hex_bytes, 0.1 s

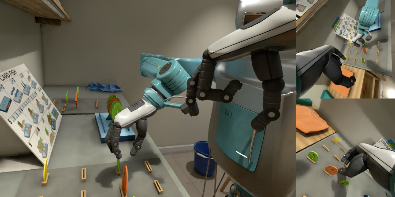R -31 262 415, -5 100 -2, -94 -6 -33, 22, tips 15 28 125, 24 65 126, 7 65 125. L 112 83 238, 0 100 0, 92 0 -39, 44, tips 15 -6 121, 15 -87 122, 6 -44 74. Base. Camera 399, 3 28 96, 100 -9 0

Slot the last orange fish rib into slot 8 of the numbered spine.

80A804852800800800C5480080080080080080080080080080080080080080080089B800800800800800800800800800800800800
